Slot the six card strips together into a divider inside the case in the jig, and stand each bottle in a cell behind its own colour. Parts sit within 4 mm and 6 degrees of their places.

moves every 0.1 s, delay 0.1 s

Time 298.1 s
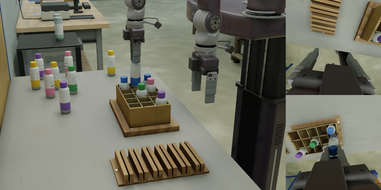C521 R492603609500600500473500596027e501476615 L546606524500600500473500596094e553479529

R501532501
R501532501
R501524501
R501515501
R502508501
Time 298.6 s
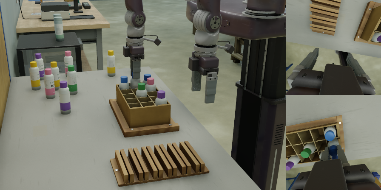C521 R492620610500600500473500596027e494492611 L546606524500600500473500596094e553479529

R501504500
R501502500
hold
Re518500508
Re518500508
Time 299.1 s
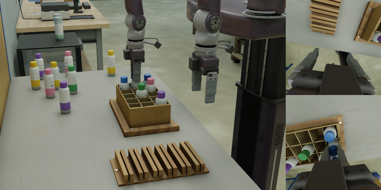C521 R492622609500600500473500596027e493495610 L546606524500600500473500596094e553479529

hold
hold
R501499501500500500510
R501499501500500500508
hold
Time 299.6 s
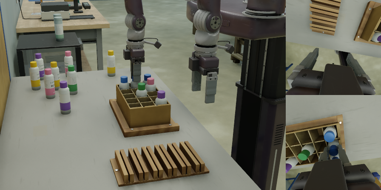C521 R492622610501600500473500596032e493495610 L546606524500600500473500596094e553479529

hold
R501497500
R501488500
R500477503
R497471511
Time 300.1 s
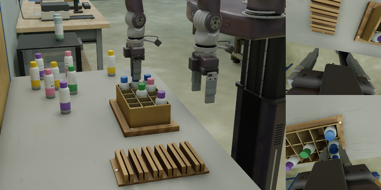C521 R492619609500600500473500596035e494493611 L546606524500600500473500596094e553479529

R494471522500500500512
R490476536
R486483547
R483490552
R482493554501501500500
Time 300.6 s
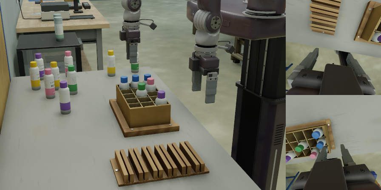C521 R487607626500600499473501596047e494480626 L546606524500600500473500596094e553479529

R482496555
R481497554
R480497554
R480497555
R481497555
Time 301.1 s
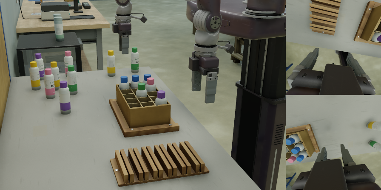C521 R477606655501600500474500597047e490479651 L546606524500600500473500596094e553479529

R483499555
R484500554
R484500554
R484501554
R484503554
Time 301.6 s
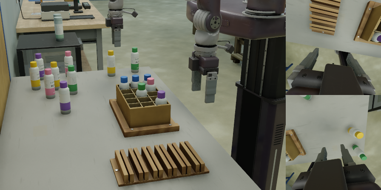C521 R467606684500600499474501597047e492483672 L546606525500600500473500596094e553479529

R485507552
R486511548
R490515535
R495516521
R498510509
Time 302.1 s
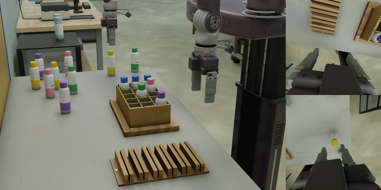C521 R459612707501600499474501597047e493496686 L546606525500600500473500596094e553479529

hold
hold
hold
hold
hold
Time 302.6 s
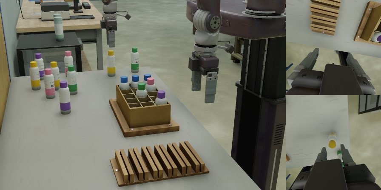C521 R458613709500600499474501597047e493499688 L546606524500600500473500596094e553479529

hold
R502499499
R502498498
hold
hold
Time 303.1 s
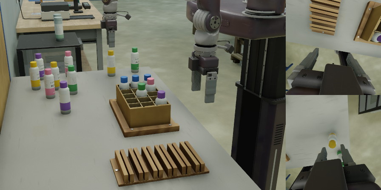C521 R458613708500600499474501597047e493499688 L546606525500600500473500596094e553479529

hold
R501507498501500500500
R501515496
R501518496
R501517498500500500500
R501513500
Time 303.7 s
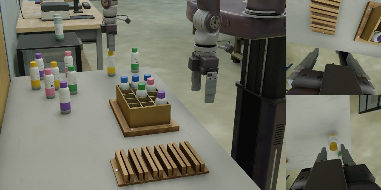C521 R458618708500600500474500597047e491503687 L546606525500600500473500596094e553479529

R501508500
hold
R501500499
hold
R501499500500500500460
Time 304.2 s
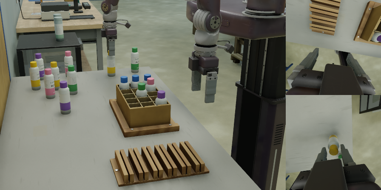C521 R458624707501600500474500597047e490507688 L546606525500600500473500596094e553479529

R501498500500500500460
R501498500500500500468
hold
R502492499
R502480499
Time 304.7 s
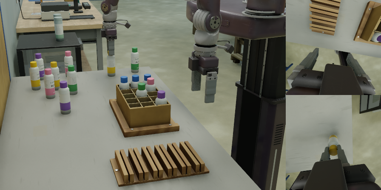C521 R458624708501600500474500597027e490507688 L546606525500600500473500596094e553479529

R503468495
R505457489
R509454480500500500500
R513457471
R516464463500500500500
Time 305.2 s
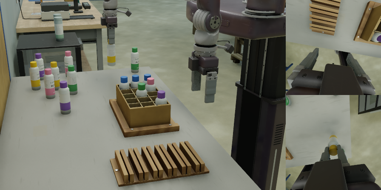C521 R460606703500600501474499597027e494490683 L546606525500600500473500596094e553479529

R519470457
R521475453
R521480451
R522484449
R522487448
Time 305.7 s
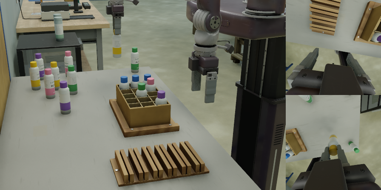C521 R470591680500600501474498597027e500471668 L546606524500600500473500596094e553479530

R522490448
R522492448
R523494447498500500500
R523495447
R523496448
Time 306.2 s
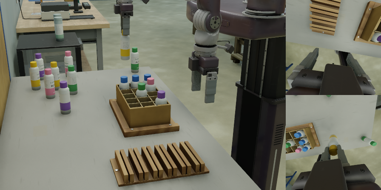C521 R480586655500600502474498597027e504463650 L546606524500600500473500596094e553479530

R523498447
R523499447
R523499447
R523500447
R523500447
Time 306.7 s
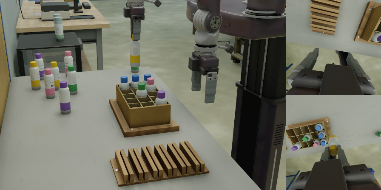C521 R493585624499600501474499597027e511460630 L546606524500600500473500596094e553479530

R523500448
R524500448
R524500448498500499500
R523501448
R521507452
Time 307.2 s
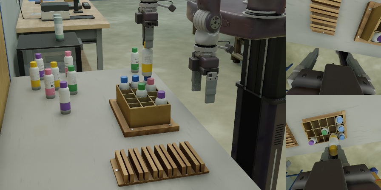C521 R505585596499600501474499597027e521461611 L546606524500600500473500596094e553479530

R518516459
R513522471
R508525485
R504519495
R501508499
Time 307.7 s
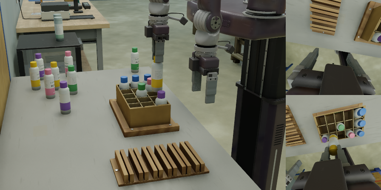C521 R513595577500600501474499597027e525471596 L546606524500600500473500596094e553479529

hold
hold
hold
hold
hold
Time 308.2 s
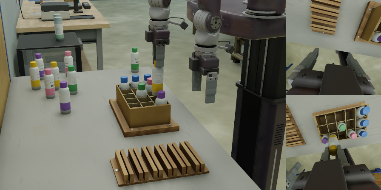C521 R513597577500600500474500597027e524473594 L546606524500600500473500596094e553479529

hold
R500499502
R500499503
hold
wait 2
R501506504500500499500
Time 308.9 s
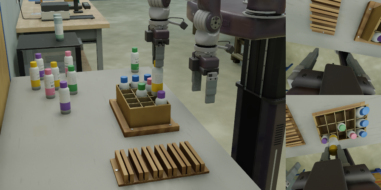C521 R513597577500600500474500597027e524473594 L546606524500600500473500596094e553479529

R501512507
R500514505
R500514502
R501521501
R501529501
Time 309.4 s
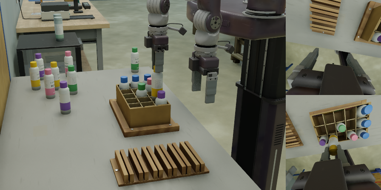C521 R513603579501600500474500597027e521478592 L546606524500600500473500596094e553479529

R501532501
R501532501
R501524502499500500500
R501515502
R501508501
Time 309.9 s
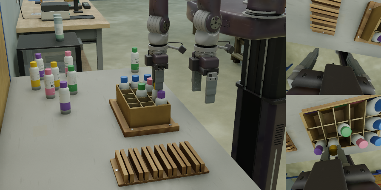C521 R513620579501600501474499597027e518493586 L546606524500600500473500596094e553479529

R501504501
R500501501
hold
hold
hold
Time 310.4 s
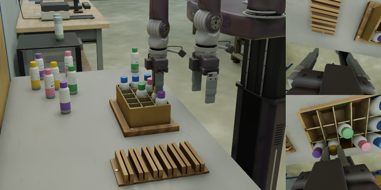C521 R513622579501600501474500597027e518496587 L546606524500600500473500596094e553479529

R500499501500500500500
hold
hold
hold
R501499501500500500510
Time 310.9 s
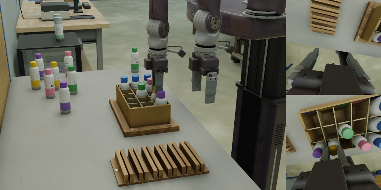C521 R513622579501600501474500597027e518496587 L546606524500600500473500596094e553479529

R501499501500500500508
hold
hold
R500496501
R501486501499500500500
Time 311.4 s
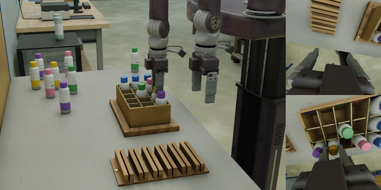C521 R513622579501600501474500597035e518496587 L546606524500600500473500596094e553479529

R501475505
R500468513
R497468523500500500512
R494476537
R492486548
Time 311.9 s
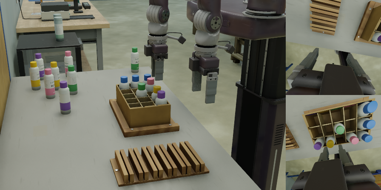C521 R512609583500600499474501597043e519483594 L546606524500600500473500596094e553479529

R491494554500500500500
R492499557
R493501557
R491500555
R491500555
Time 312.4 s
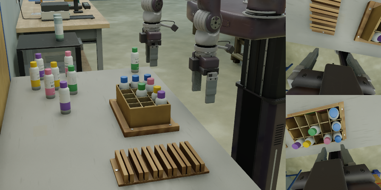C521 R507606611501600499474501597047e509478613 L546606524500600500473500596094e553479529

R492500556
R492500556
R492500555502500501500
R491500555
R491500555
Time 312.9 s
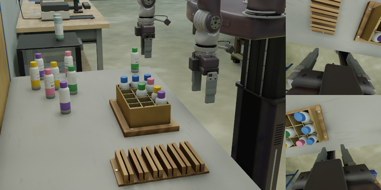C521 R502606640501600498474502596047e501479642 L546606524500600500473500596094e553479529

R492500555
R492499555
R492499555
R491499556
R490498556
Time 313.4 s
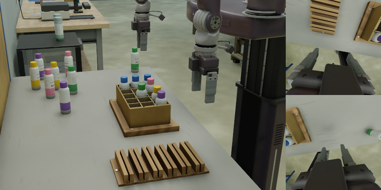C521 R497606669500600499474501596047e502479669 L546606524500600500473500596094e553479529

R489498557501500500500
R489498557
R489497557500500500500
R491498556
R494502553
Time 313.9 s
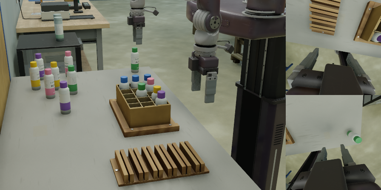C521 R492606696501600499474501596047e504481689 L546606525500600500473500596094e553479529

R494507550
R495513541
R497518526
R499517512
R501509504
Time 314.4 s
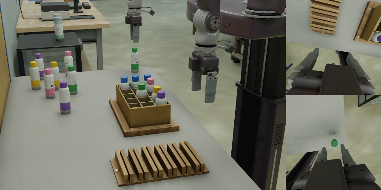C521 R487612722501600498474502596047e508491701 L546606525500600500473500596094e553479529

R501502500
hold
hold
hold
hold
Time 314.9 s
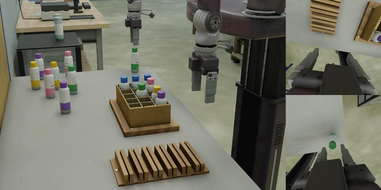C521 R487614723500600499474501596047e507494702 L546606524500600500473500596094e553479529

hold
hold
R502498498
hold
hold
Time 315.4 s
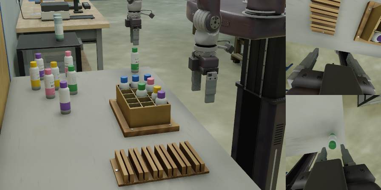C521 R487614723500600499474501596047e507493702 L546606525500600500473500596094e553479529

hold
R502507497
R502514496
R502516497
R501515499
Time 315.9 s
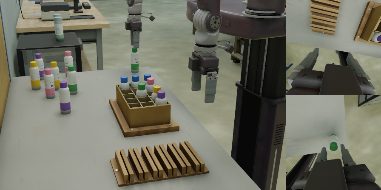C521 R488619722501600499474501596047e507496702 L546606525500600500473500596094e553479529

R501511499
R502507499
R501503500
hold
hold
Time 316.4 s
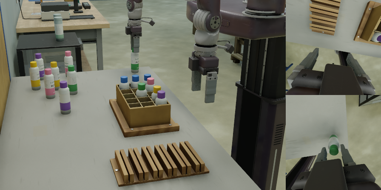C521 R488624722500600499474501596047e505501703 L546606525500600500473500596094e553479529

R501499499500500500460
R502499499500500500460
R502499499500500500473
hold
R501497500
R501487499
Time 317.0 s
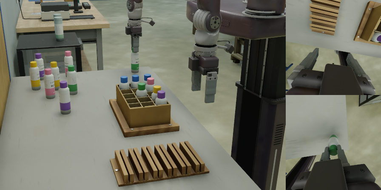C521 R488624722500600499474501596027e506501703 L546606525500600500473500596094e553479529

R501475498
R502462495
R503453489
R504451481
R505455473500500500500
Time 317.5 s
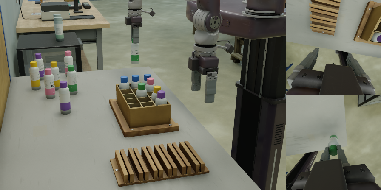C521 R488609720500600500474500596027e508487699 L546606525500600500473500596094e553479529

R506461465
R507466459
R508471454
R509476451
R509481449499500500500
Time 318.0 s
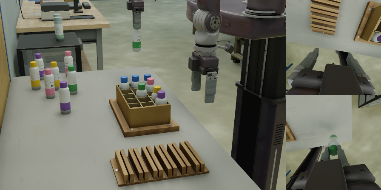C521 R491589700500600501474499596027e513467683 L546606525500600500473500596094e553479530

R509484448
R510487447
R510490446
R509492446e506490465
R509494445
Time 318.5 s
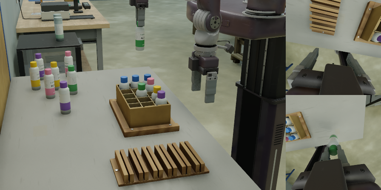C521 R496581673500600501474499597027e516457664 L546606524500600500473500596094e553479530

R510495445
R510496445
R510498445498500500500
R510499445
R510499445
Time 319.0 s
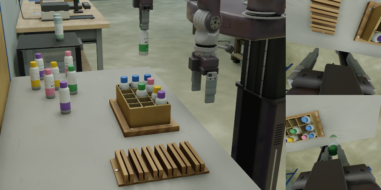C521 R501578643500600501474499597027e519454644 L546606524500600500473500596094e553479530

R510499445
R510499445
R510499445
R510500445
R510501446
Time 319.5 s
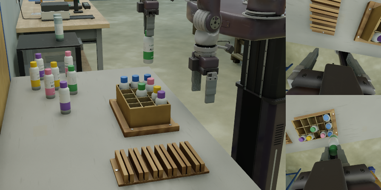C521 R506578614500600501474499597027e523454625 L546606524500600500473500596094e553479530

R509506450
R508514456
R506525470
R504533484498500500500
R502531494
